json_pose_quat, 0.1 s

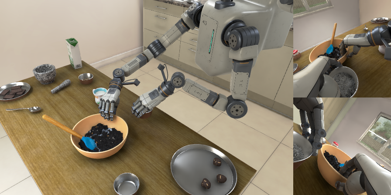R 550 37 68, 20 46 -87, 43 75 50, 12, tips 15 33 125, 21 60 125, 4 60 125, -12 60 122, -28 63 109. L 403 52 105, 15 -37 -92, -97 -24 -6, 82, tips 15 1 124, 21 -96 125, 4 -96 125, -12 -91 121, -27 -92 108. Camera 611 830 732, -23 -79 -58, -96 27 1
{"right": {"position": [0.550, 0.037, 0.068], "rotation": [0.043, 0.241, 0.935, 0.256], "gripper": 0.012, "thumb": [0.015, 0.033, 0.125], "index": [0.021, 0.060, 0.125], "middle": [0.004, 0.060, 0.125], "ring": [-0.012, 0.060, 0.122], "little": [-0.028, 0.063, 0.109]}, "left": {"position": [0.403, 0.052, 0.105], "rotation": [0.100, 0.766, -0.610, 0.178], "gripper": 0.082, "thumb": [0.015, 0.001, 0.124], "index": [0.021, -0.096, 0.125], "middle": [0.004, -0.096, 0.125], "ring": [-0.012, -0.091, 0.121], "little": [-0.027, -0.092, 0.108]}}

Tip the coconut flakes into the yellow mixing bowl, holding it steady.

{"right": {"rotation": [0.043, 0.241, 0.935, 0.255], "gripper": 0.008, "thumb": [0.014, 0.032, 0.125], "index": [0.021, 0.055, 0.125], "middle": [0.004, 0.055, 0.125], "ring": [-0.012, 0.054, 0.122], "little": [-0.028, 0.058, 0.109]}, "left": {"position": [0.423, 0.073, 0.125], "rotation": [0.036, 0.764, -0.626, 0.154], "gripper": 0.067, "thumb": [0.015, -0.011, 0.125], "index": [0.021, -0.087, 0.126], "middle": [0.004, -0.091, 0.125], "ring": [-0.012, -0.089, 0.122], "little": [-0.027, -0.092, 0.109]}}
